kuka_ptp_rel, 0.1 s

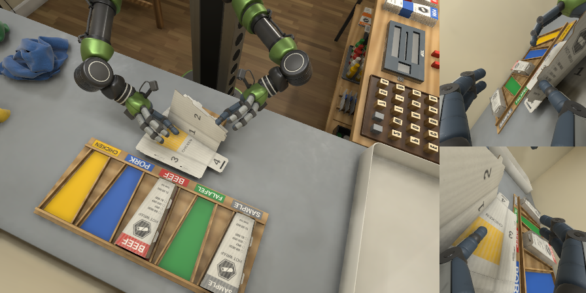R joints -33 35 37 46 -75 -48, 515 283 82, 4 96 -28, 59 21 78, 89, tips 0 -53 145, 12 53 146, -12 53 147. L joints 63 -14 104 53 -98 -49, 419 407 145, 98 -15 -10, -16 -57 -81, 90, tips 0 54 145, 12 -53 147, -12 -53 147. Torso joints 692. Base. Camera 722 564 676, -40 -21 -89, -59 80 7

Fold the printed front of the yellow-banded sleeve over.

R: GRIP(94.3)
R: SET_thumb({thumb_x 0.0, thumb_y -0.9, thumb_z 0.2})
L: PTP_REL {A1 -1.56, A2 0.07, A3 0.30, A4 0.97, A5 0.00, A6 5.25}
L: GRIP(89.3)
